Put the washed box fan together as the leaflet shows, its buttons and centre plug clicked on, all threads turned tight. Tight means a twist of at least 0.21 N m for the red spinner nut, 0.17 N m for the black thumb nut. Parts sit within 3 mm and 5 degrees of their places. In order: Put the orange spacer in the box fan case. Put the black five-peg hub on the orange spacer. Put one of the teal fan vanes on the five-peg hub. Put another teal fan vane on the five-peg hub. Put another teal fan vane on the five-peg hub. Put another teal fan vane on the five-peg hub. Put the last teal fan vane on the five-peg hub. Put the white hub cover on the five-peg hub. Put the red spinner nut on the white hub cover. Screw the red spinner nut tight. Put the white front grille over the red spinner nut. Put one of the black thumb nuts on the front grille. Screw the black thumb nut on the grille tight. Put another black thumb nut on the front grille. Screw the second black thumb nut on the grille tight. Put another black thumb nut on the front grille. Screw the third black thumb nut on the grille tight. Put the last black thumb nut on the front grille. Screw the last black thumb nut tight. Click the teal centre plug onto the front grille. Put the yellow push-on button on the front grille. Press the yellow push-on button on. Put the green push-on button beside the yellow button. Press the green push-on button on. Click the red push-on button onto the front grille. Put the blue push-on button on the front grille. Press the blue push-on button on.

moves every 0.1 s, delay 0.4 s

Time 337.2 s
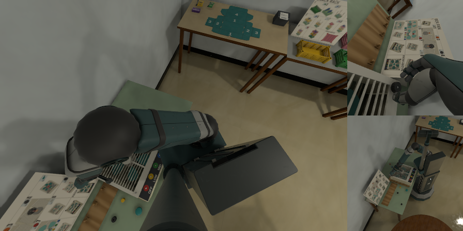C570 R390672228480595523426500433039t515520625i524574626m506574626e470551256

R500509500
R500510500
R500508500
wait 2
R501500501t500504500i500496500m500497500
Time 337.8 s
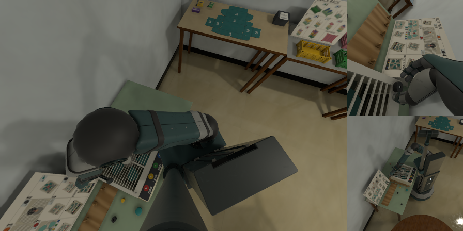C570 R389674228480595523426500433039t515520625i524574626m506574626e468552256

Rt500507500i500494500m500495500
Ri500493500m500495500
Rt500506500i500493500m500494500
Rt500506500i500493500m500494500
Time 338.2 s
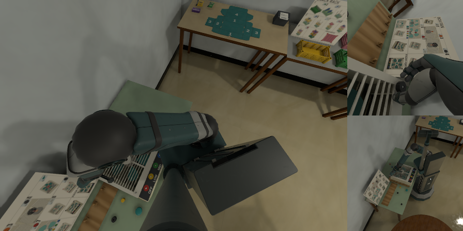C570 R389676228480595523425500433039t515520625i524574626m506574626e467553255

Rt500507499i500493499m500494499
Rt500507499m500494499
Rt500502499i500497499m500499499
Rt500508498i499494499m500497499
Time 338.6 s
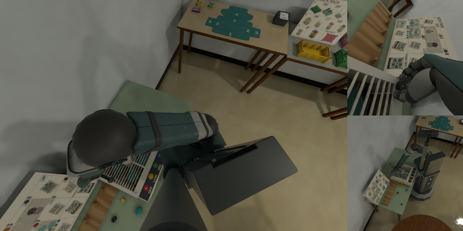C570 R389676228480595523425500433028t515525625i524567626m506568626e467553255

Rt500509497i499494498
hold
R500501501498503499500t501509498i499493498
R500500501496506497500t501510497m500496498
R499500501495508495500t501511497i499492498
R499500501495508495500t502512497m500495498
